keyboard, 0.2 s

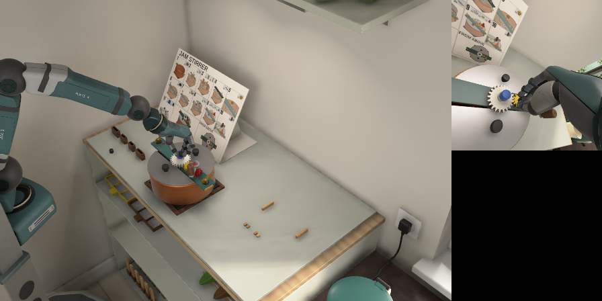R -187 1073 1291, 0 100 0, 97 0 23, 7, tips 15 34 124, 24 54 125, 6 57 125. Base. Camera 1270, -2 64 77, 100 4 0

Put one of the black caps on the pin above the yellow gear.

> d10 f1 s8 e1 x7
